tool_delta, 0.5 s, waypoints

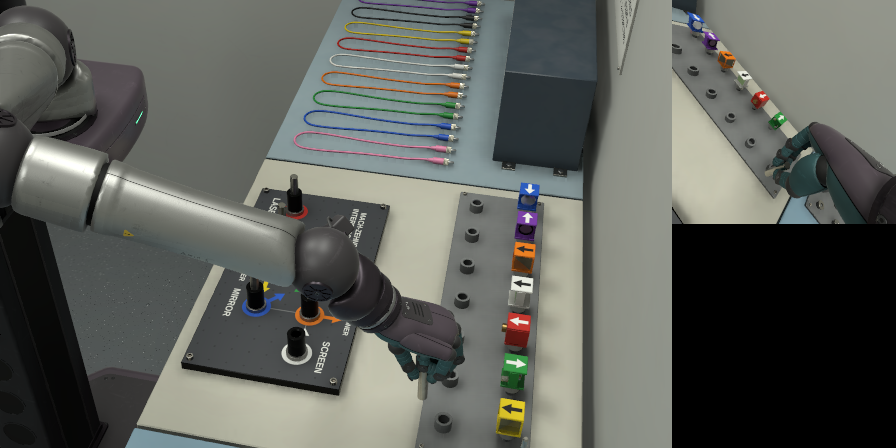R 109 817 705, 5 100 1, 99 -5 11, 3, tips 15 36 124, 24 52 125, 6 56 125, -10 41 57, -21 40 52. Base. Camera 915, 0 64 77, 100 0 0

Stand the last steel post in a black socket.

R582400475500501461497t501511496i499496499m500494497r499501499l500500500 B500500500
